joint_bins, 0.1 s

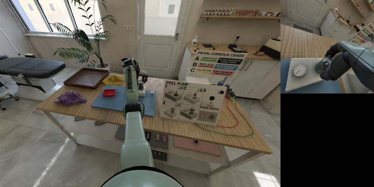R joints -8 62 54 -28 -91 46, 876 35 146, 0 1 -100, 72 -69 0, 62, tips 19 15 149, 31 96 150, 8 97 150, -13 49 80. Torso joints 553. Camera 114 4 691, 75 3 -66, 4 -100 0

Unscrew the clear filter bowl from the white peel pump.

127 137 110 123 126 147 138 128 128 128 128 128 128 128 128 128 128 128 128 128
